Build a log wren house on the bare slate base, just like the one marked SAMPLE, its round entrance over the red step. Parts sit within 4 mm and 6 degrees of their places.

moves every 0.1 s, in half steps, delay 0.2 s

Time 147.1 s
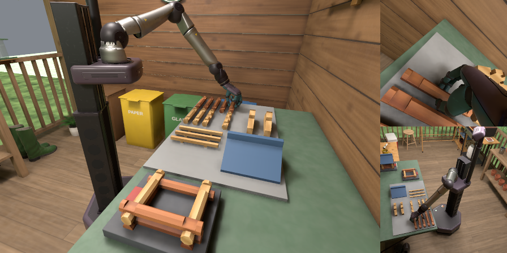C526 R567598523500600500595500468021t515529624i524564626m506565625r490540562l479539556e482478540

R470418428500504500500
R460422406500506500500r500501497l500501498
R455434391500508500500
R450444384501508501500
R449454380500510500500r500501499l500501499
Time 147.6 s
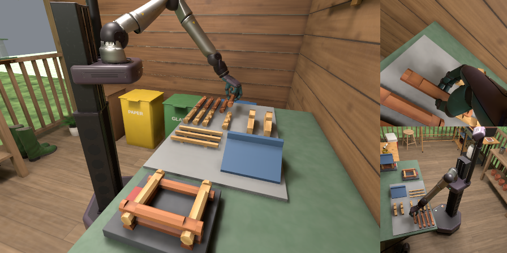C526 R561582510500600500594500466021t515528624i524564626m506564625r490541558l479540553e479461531

R447462379500512500500
R447468379500516500500
R449472377500518500500r500501499l500501499
R447476376500520500500
R447480376500522500500
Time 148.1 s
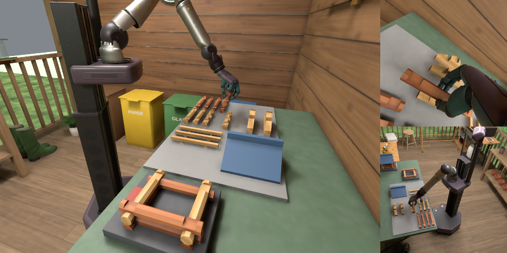C526 R550573484500600500590500457021t515528624i524564626m506564625r490542557l478541551e478449515

R446482374500524500500
R447484373500526500500
R447486373500530500500
R446488374500532500500
R446492374500536500500
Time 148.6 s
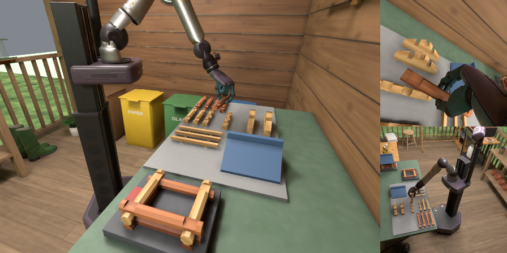C526 R538569453500600500580500440021t515528624i524564626m506564625r490542556l478542551e477443499

R446494374499538501500
R446496374499540501500
R447496376500540500500
R447498376500542500500
R447500376500544500500
